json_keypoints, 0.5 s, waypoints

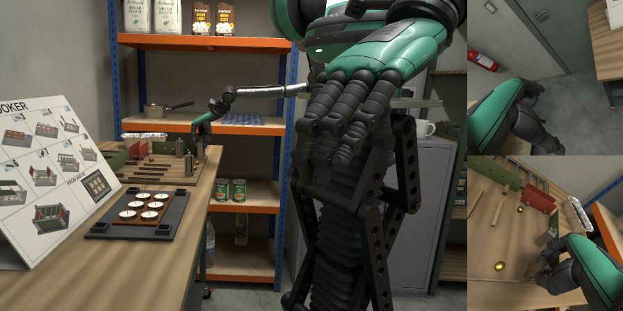R 156 -568 931, 0 -1 -100, 61 -79 0, 17, tips 15 31 124, 24 62 125, 7 63 126, -10 40 59, -21 40 53. L 393 336 1113, 0 1 -100, -100 1 0, 96, tips 15 12 123, 21 -106 124, 4 -106 125, -13 -107 122, -28 -104 102. Base. Camera 639 547 1191, -48 -85 -24, -87 48 3
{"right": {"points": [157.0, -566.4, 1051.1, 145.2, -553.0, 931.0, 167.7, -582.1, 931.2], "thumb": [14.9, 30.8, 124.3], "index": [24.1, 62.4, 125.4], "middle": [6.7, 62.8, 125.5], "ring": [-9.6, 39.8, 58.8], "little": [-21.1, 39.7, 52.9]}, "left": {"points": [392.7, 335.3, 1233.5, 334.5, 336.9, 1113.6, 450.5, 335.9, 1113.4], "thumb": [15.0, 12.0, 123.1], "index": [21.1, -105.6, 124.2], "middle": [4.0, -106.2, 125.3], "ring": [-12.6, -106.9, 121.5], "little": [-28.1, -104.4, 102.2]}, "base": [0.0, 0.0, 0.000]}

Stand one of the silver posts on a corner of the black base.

{"right": {"points": [181.8, -498.5, 1085.2, 173.0, -493.4, 965.2, 190.1, -507.0, 965.3], "thumb": [16.9, 48.4, 118.9], "index": [22.6, 53.1, 122.5], "middle": [6.1, 54.1, 122.2], "ring": [-10.1, 41.1, 56.7], "little": [-21.1, 40.7, 51.1]}, "left": {"points": [392.9, 335.7, 1233.4, 334.6, 337.1, 1113.5, 450.6, 336.1, 1113.3]}, "base": [-0.1, 0.1, 0.000]}
